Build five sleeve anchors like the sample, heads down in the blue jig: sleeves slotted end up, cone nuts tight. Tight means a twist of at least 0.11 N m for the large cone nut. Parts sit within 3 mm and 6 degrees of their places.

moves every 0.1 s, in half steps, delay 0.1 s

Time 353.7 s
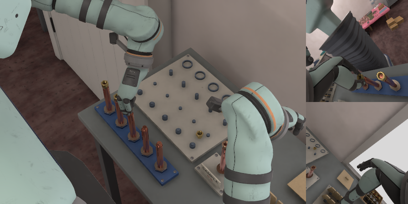C551 R554680373500600500580500560081t513490603i518589604m503590605e527686305 L484717424501600500542500591006t513475604i514450605m505462553e427649455

L499498498501612502500
L499498498503610501500
L499498498503610501500
L499498498501610502500
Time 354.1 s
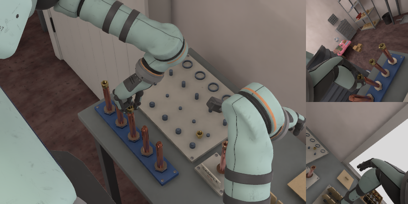C551 R554680373500600500580500560081t513490603i518589604m503590605e527686305 L484717424501600500595500530006t513475604i514450605m505462553e442648451

L500498500500610500500
L498498501502608499500
L497498499502608499500e501506497
L499498498500602500500e497498502
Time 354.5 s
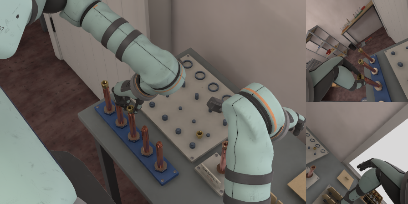C551 R554680372500600500580500560081t513490603i518589604m503590605e527686305 L484717424500600500586500449006t513475604i514450605m505462553e448648448

L499498498501566502500
hold
L499498498500504500500
hold
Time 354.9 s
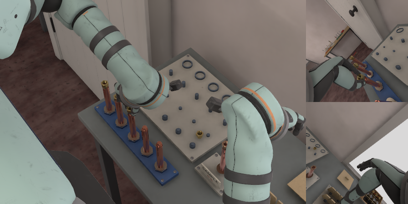C551 R554680373500600500580500560081t513490603i518589604m503590605e527686305 L484717424500600500559500420006t513475604i514450605m505462553e447648449

hold
L497498499502496499500t502490498i501508498
L497498499500494500500t500496499i500503499
L499498498500486500500t500501500i500499500
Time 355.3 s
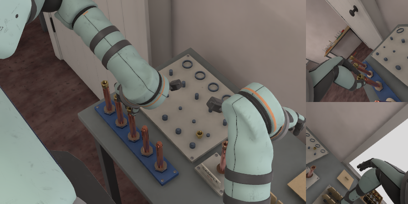C551 R554680372500600500580500560081t513490603i518589604m503590605e527686305 L484717424500600500560500420006t514475605i514450605m505462553e447648449

L499498498500474500500t500502500
L499498498500452500500t500502500i500499500
L499498498500430500500t500502500i500498500
L499496498500414500500t501505500i500494500m500500501
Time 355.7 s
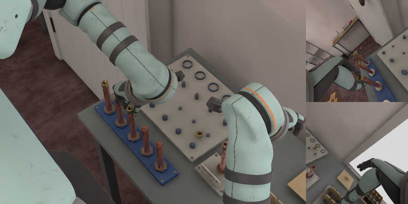C551 R554680373500600500580500560081t513490603i518589604m503590605e527686305 L484717424500600500580500440009t513477605i513448606m505462553e449646448

L499496498500404500500t500506500i499492500m500501504
L499496498500400500500t500504500m500500504
L498496497499400498500t499500500i499497500m500501506
L498498497499400498500m500501504
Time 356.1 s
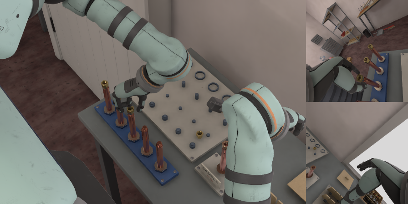C551 R554680373500600500580500560081t513490603i518589604m503590605e527686305 L484717424500600500600500510018t513482605i513441606m505463557e449643449

L499496498500400500500m500501503
L497496499500400500500m500500503
L499498498499400498500m500500502
L499498498499400498500
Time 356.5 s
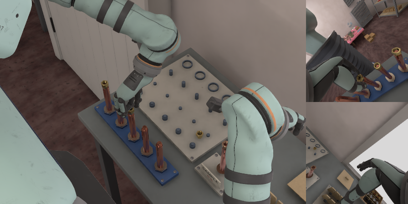C551 R554680373500600500580500560081t513490603i518589604m503590605e527686305 L484717423500600501565500576016t513481605i512440606m505464561e440643453

L499496498500400500500m500500501
L499496498499400498500
L499498498501400497500
L497498499502400499500
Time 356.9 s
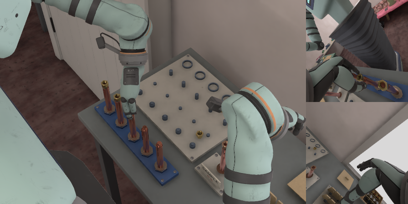C551 R554680373500600500580500560081t513490603i518589604m503590605e527686305 L485717424499600500493500600016t512481605i512440606m505464562e423643457

L496498497499402498500
L499498498501406497500e447472504
L498498497502410499500
L498496492499414498500e454512491
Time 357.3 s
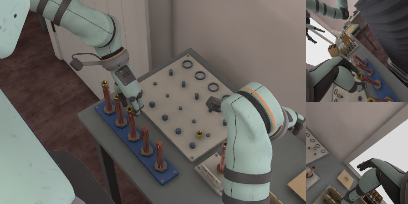C551 R554680373500600500580500560081t513490603i518589604m503590605e527686305 L484717424499600501427498569016t512481605i512440606m505464562e409639458

L500494491499416498500e435562474
L498496497502410499500e441584464
L499498498502402499500
L500496500501398497500
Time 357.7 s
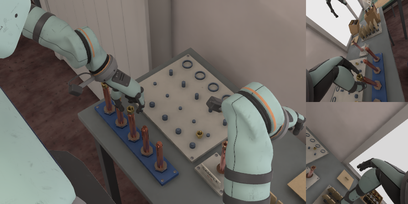C551 R554680373500600500580500560081t513490603i518589604m503590605e527686305 L484717423498600500400498509016t512481605i512440606m505464562e398648454

L501494502503396498500
L500496500504396500500
L499498498503398501500
L498496497503408501500
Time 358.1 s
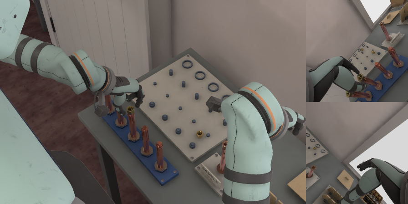C551 R554680373500600500580500560081t513490603i518589604m503590605e527686305 L484717424500600499423500437016t512481605i512440606m505464562e397669442

L498496497503426501500
L496498497503448501500
L496498497502470503500
L498498497502486503500
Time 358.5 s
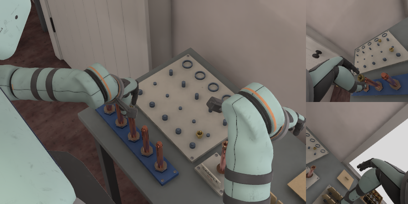C551 R554680372500600500580500560081t513490603i518589604m503590605e527686305 L484717424501600499462500408016t512481605i512440606m505464562e404688424

hold
hold
hold
Lt500494500i500506500
L498498497500502500500
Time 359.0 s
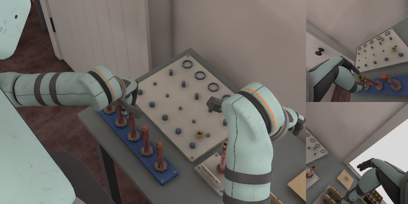C551 R554680373500600500580500560081t513490603i518589604m503590605e527686305 L484717424500600500465500406016t512481605i512440606m505464562e406691421

Lt500494500i500506500
L499498498500504500500t500495500i501507500
Lt500495500i501506500
L499498498500504500500t500499500
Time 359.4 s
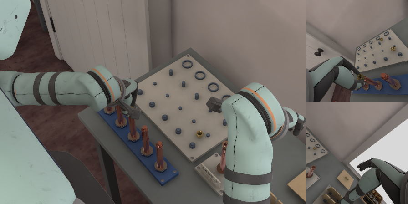C551 R554680372500600500580500560081t513490603i518589604m503590605e527686305 L484717424500600500463500407006t513475605i513447606m505464562e405690421

L499498498500508500500t501495498i501505498
L499498498500516500500t501491497i501509497m500500498e490476535
L499498498500538500500t501487496i502511496m500500497
L499498498499560498500
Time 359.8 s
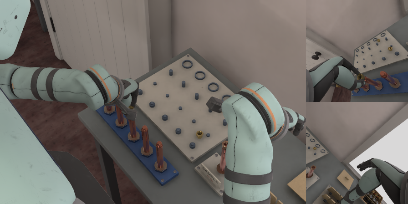C551 R554680372500600500580500560081t513490603i518589604m503590605e527686305 L484717424499600500454500411005t513474605i513449606m505464562e404688425

L499498498499582498500i502512496m500500497
L499498498500600500500m500500497
L497498499498608501500
L497498499498610501500
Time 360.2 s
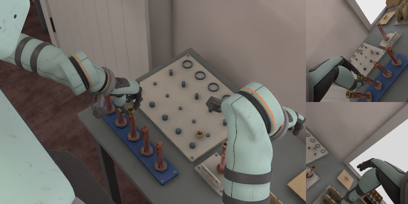C551 R554680373500600500580500560081t513490603i518589604m503590605e527686305 L484717423499600501409500458005t513473605i513449606m505463558e397668443

L498498497498608501500m500500497
L501498497497606499500
L500498500497598499500e561406539
L500496504499586498500m500500498
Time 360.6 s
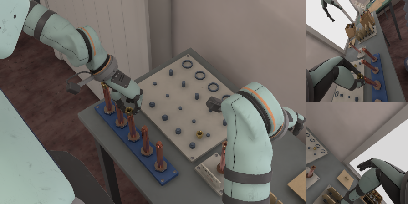C551 R554680373500600500580500560081t513490603i518589604m503590605e527686305 L484717423499600501407499536005t513473604i513449606m505463555e399646455

L502498503500586500500
L502498499498598501500
L500496496498606501500m500499499
L501496493498610501500
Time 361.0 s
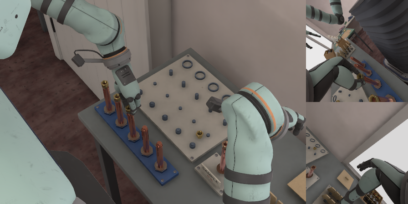C551 R554680373500600500580500560081t513490603i518589604m503590605e527686305 L484717424500600501452499587005t513473605i513449606m506463554e411638458

L502498495498610501500
L500498496498610501500e592510488
L500498496501610502500
L501498497503610501500
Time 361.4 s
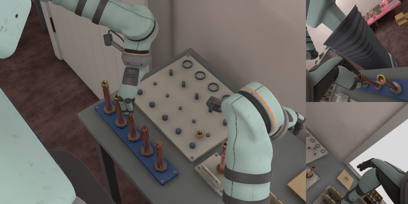C551 R554680373500600500580500560081t513490603i518589604m503590605e527686305 L484717424501600500531500595005t513473605i513449606m506462553e427643457

L499498498503610501500
L498498497501610502500
L499498498501610502500
L501498497503610501500e552494478
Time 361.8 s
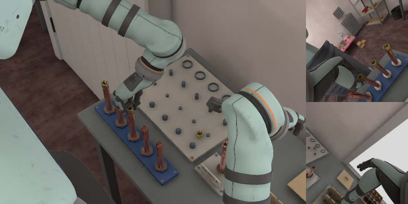C551 R554680373500600500580500560081t513490603i518589604m503590605e527686305 L484717424500600499591500542005t513473605i513449606m506462553e443643452

L501498497502610499500
L499498498500610500500
L499498498503610501500
L499498498502608499500
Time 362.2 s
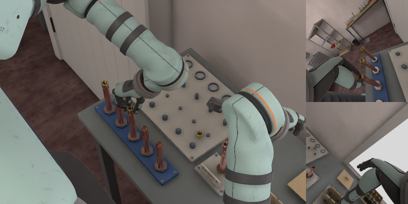C551 R554680372500600500580500560081t513490603i518589604m503590605e527686305 L484717424500600499592500460005t513473605i513449606m506462553e451643449

L499498498500590500500
L497498499500548500500
hold
L499498498502500499500
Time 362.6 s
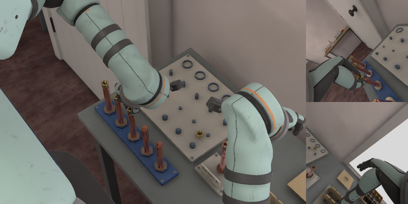C551 R554680372500600500580500560081t513490603i518589604m503590605e527686305 L484717424500600500559500419005t513473605i513449606m506462553e449645449

hold
hold
L499498498500498500500t500493498i501507498
L499498498500494500500t500499500i500501500
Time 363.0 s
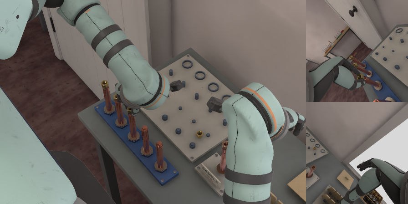C551 R554680372500600500580500560081t513490603i518589604m503590605e527686305 L484717424500600500560500420005t513473605i513449606m506462553e449645449

L499498498500486500500t500501500i500499500
L499498498500474500500t500502500i500499500
L497498499500452500500t500502500i500498500
L497498499500430500500t501502500i500497500
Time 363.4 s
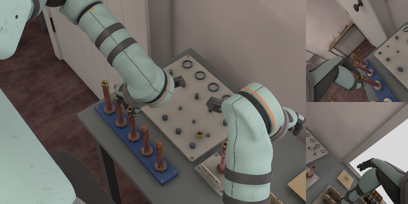C551 R554680373500600500580500560081t513490603i518589604m503590605e527686305 L484718424500600500572500430008t513476605i513447606m506462553e450645448

L499496498500412500500t501506500i500493500m500501502
L500496500500402500500t500505500m500502504
L498496501500400500500i500496500m500502506
L497496499500400500500t499501500m500501506
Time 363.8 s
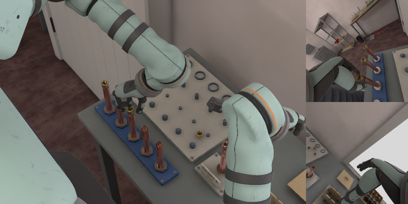C551 R554680372500600500580500560081t513490603i518589604m503590605e527686305 L484718424500600501600500491015t513480605i513441606m506464555e452641449

L499498498499400498500m500499505
L499498498499400498500m500499504
L497496499499400498500m500500502
L497496499500400500500m500500501
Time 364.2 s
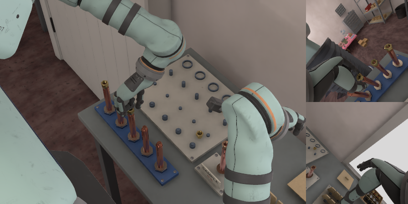C551 R554680373500600500580500560081t513490603i518589604m503590605e527686305 L484717424500600501578500563016t513481605i513440606m506464561e444641452

L497498499500400500500
L497498499499398498500
L496498497499400498500
L496498497499400498500e423488511
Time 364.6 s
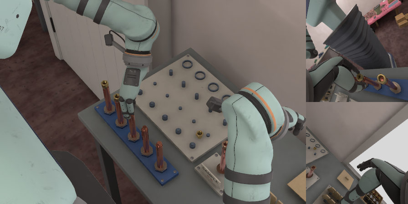C551 R554680373500600500580500560081t513490603i518589604m503590605e527686305 L484717424499600501511500599016t513481605i513440606m506464562e428642457

L498496497501400497500
L498496497501402497500
L498498497502410499500
L498498497502420499500
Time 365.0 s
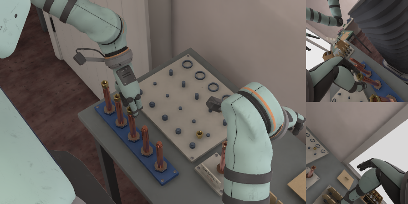C551 R554680373500600500580500560081t513490603i518589604m503590605e527686305 L484718424499600501440499580016t513481605i513440606m506464562e413638459

L499496494499426498500e469498497
L499496489497426499500e446546485
L499496494499422498500e437578473
L499498498502414499500
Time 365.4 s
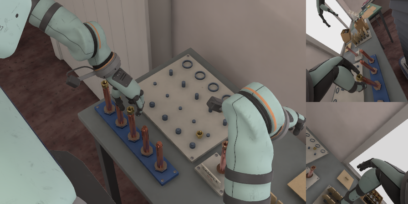C551 R554680373500600500580500560081t513490603i518589604m503590605e527686305 L484717423498600499406499534016t513481605i513440606m506464562e404639457

L500498500503404498500
L501496502503398498500
L501496502502394499500
L502496499503396501500
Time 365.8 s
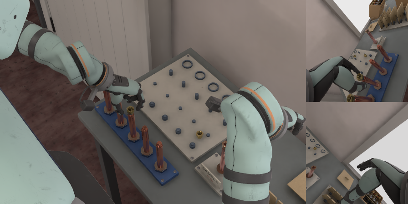C551 R554680373500600500580500560081t513490603i518589604m503590605e527686305 L484717424500600499407499463016t513481605i513440606m506464562e396658450

L501496497503398501500
L498498497503412501500
L498498497504432503500
L498498497504456503500
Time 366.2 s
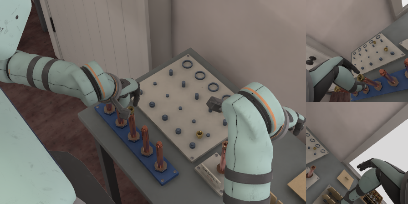C551 R554680373500600500580500560081t513490603i518589604m503590605e527686305 L484717424501600499453499412016t513481605i513440606m506464562e403681434

L498498497503476501500
L496498497503488501500
hold
L499498498501500502500
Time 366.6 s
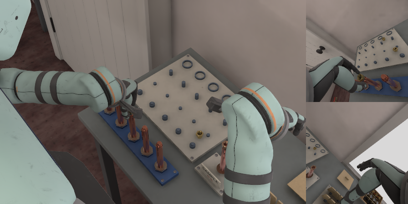C551 R554680373500600500580500560081t513490603i518589604m503590605e527686305 L484717424501600500469500405016t513481605i513440606m506464562e407689423

hold
Lt500498500i500503500
L499498498500502500500t500494500i500507500
L501498497500504500500
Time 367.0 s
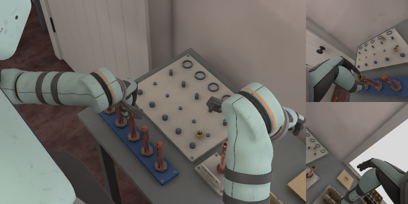C551 R554680373500600500580500560081t513490603i518589604m503590605e527686305 L484717424500600500468500405015t513480605i513441606m506464562e407690423

L501496497500506500500t500494500i500508500
L499496498500506500500t500494500i500508500
L497498499500504500500t500495500i501508500
L497498499500504500500t500496499i501506498
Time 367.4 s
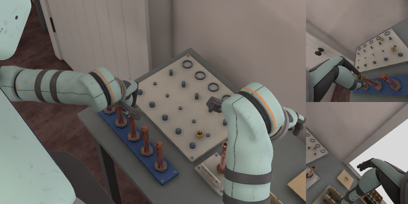C551 R554680373500600500580500560081t513490603i518589604m503590605e527686305 L484717424500600500465500406006t513475605i513448607m506464562e407689424

L499498498500508500500t501492497i502509496m500500499
L499498498500514500500t501487495i502513494m500500497e494478526
L499498498500530500500i502512495
L499496498500552500500t500488496m500500497
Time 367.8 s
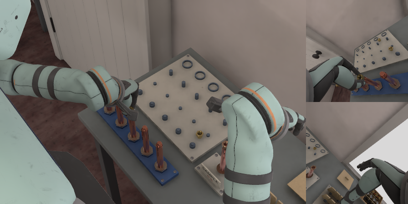C551 R554680373500600500580500560081t513490603i518589604m503590605e527686305 L484717424500600500456500410005t513474605i513450606m506464560e405686428

L499496498500576500500t500489497m500500497
L497496499498596501500
L497496499497606499500e469378575
L499498498497610499500m500500497
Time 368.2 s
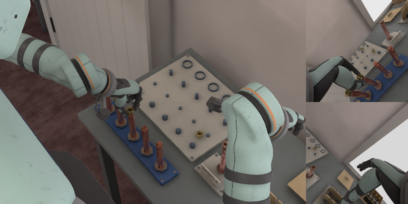C551 R554680373500600500580500560081t513490603i518589604m503590605e527686305 L484718424499600501413500451005t513474605i513450606m506464557e399668444

L498498497498608501500
L499496498497604499500
L499496498497596499500m500500498e555402538
L501496502497584499500
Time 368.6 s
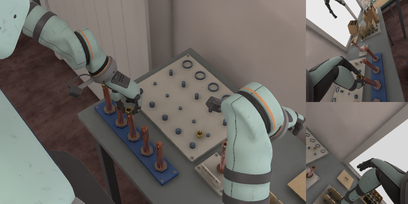C551 R554680373500600500580500560081t513490603i518589604m503590605e527686305 L484718423499600501404499529005t513474605i513450605m506464555e400645455

L502496503500576500500e553458514
L503496501500582500500i502511496m500499499e535510501
L500496496498598501500
L500496496497608499500
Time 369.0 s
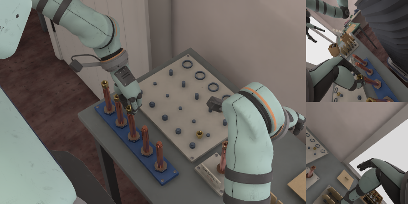C551 R554680373500600500580500560081t513490603i518589604m503590605e527686305 L484718424499600501439499579005t513474605i513450605m506463553e410636459

L501496497497610499500
L503496496500610500500
L502498495503610501500
L500498496503610501500
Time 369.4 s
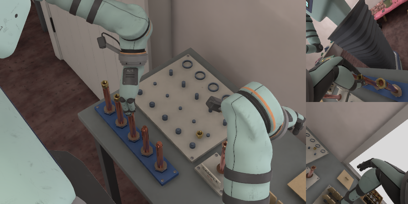C551 R554680373500600500580500560081t513490603i518589604m503590605e527686305 L484718424501600500517500599006t513474605i513450605m506463553e425642457

L499496498501610502500e584498478
L499498498503610501500
L499498498503610501500
L499498498503610501500
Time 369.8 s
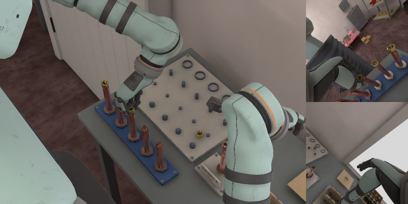C551 R554680373500600500580500560081t513490603i518589604m503590605e527686305 L484718424501600499584500554005t513474605i513450605m506463553e442643453

L499498498503610501500e548492480
L499498498504610500500
L500498500502608499500
L499498498500608500500
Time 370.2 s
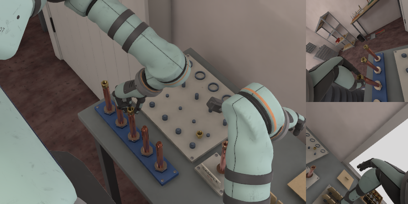C551 R554680372500600500580500560081t513490603i518589604m503590605e527687305 L484718424500600500596500474005t513474605i513450605m506463553e451642449

L497498499502608499500
L499496498502578499500
L499498498502534499500
L499498498
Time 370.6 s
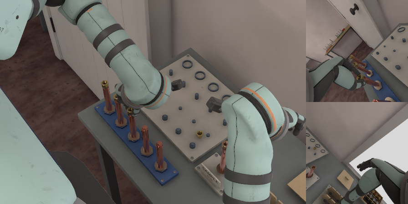C551 R554680372500600500580500560081t513490603i518589604m503590605e527686305 L484718424500600500560500420006t513474605i513450605m506463553e450644449

L499496498500500500500
hold
hold
L499498498500498500500t500495499i501505499
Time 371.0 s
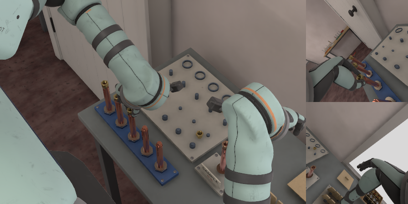C551 R554680373500600500580500560081t513490603i518589604m503590605e527686305 L484718424500600500559500419006t513474605i513450605m506463553e449645449

L499498498500496500500t500501500i500499500
L499496498500490500500
L499498498500480500500t500502500i500499500
L499498498500460500500t500502500i500498500
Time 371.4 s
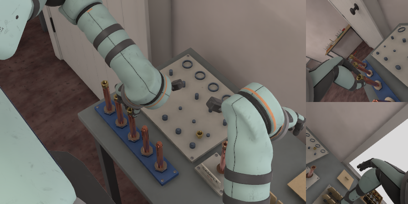C551 R554680373500600500580500560081t513490603i518589604m503590605e527686305 L484718424500600500564500423008t513476605i513448606m506463553e450644449

L499498498500438500500t500503500i500497500
L500496500500420500500t500505500i499493500m500502503
L497496499500406500500t500504500m500501506
L497496499500400500500t500502500m500501506
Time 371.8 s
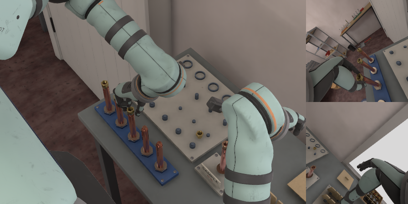C551 R554680372500600500580500560081t513490603i518589604m503590605e527686305 L484718424500600500593500464013t513479605i513443606m506464554e453642448

L497496499500400500500m499500505
L499496498500400500500
L498498501500400500500
L497498499499400498500m500500502
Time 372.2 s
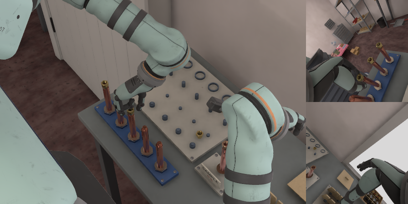C551 R554680373500600500580500560081t513490603i518589604m503590605e527686305 L485718423500600500592500540016t513481605i512440606m505464560e449640451

L497498499499400498500
L497498499500400500500
L499496498500400500500m500499501
L498496497499398498500m500499501
